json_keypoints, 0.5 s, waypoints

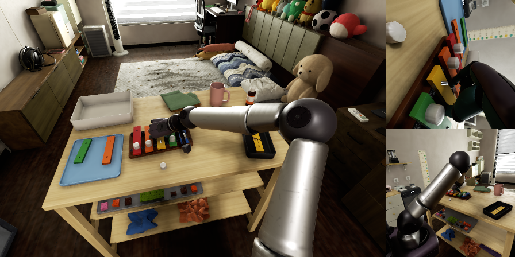R 620 266 46, 61 11 -79, -17 98 0, 19, tips 14 23 124, 15 70 126, 7 44 64, -10 43 56, -22 42 51. Camera 26 150 613, 75 -4 -67, -5 -100 0
{"arm": {"points": [547.3, 252.6, 140.3, 623.7, 246.5, 45.9, 616.8, 285.2, 46.0], "thumb": [14.1, 22.8, 123.9], "index": [14.8, 70.1, 125.5], "middle": [6.6, 44.1, 63.7], "ring": [-10.1, 42.9, 56.3], "little": [-21.9, 41.7, 51.3]}}

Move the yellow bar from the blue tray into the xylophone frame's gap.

{"arm": {"points": [547.0, 252.9, 168.5, 624.2, 241.1, 74.0, 615.0, 290.8, 73.8], "thumb": [15.4, 14.7, 124.5], "index": [15.0, 78.7, 125.2], "middle": [6.6, 44.1, 67.7], "ring": [-10.1, 41.9, 58.3], "little": [-21.9, 41.7, 53.3]}}
